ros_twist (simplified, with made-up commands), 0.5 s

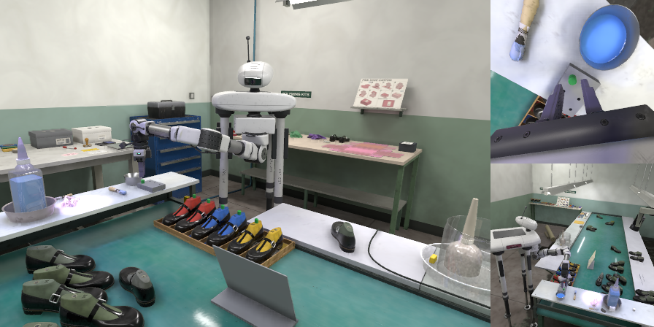R 339 -542 921, 0 0 -100, -100 -8 0, 30. Base. Camera 1774 -180 1326, -97 8 -24, 8 100 2

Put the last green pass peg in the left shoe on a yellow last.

twist: {linear: {x: 0.000, y: 0.004, z: -0.060}, angular: {x: 0.00, y: 0.00, z: 0.00}}
gripper: {position: 0.000}
cmd_vel: {linear: {x: 0.000, y: 0.000}, angular: {z: 0.000}}
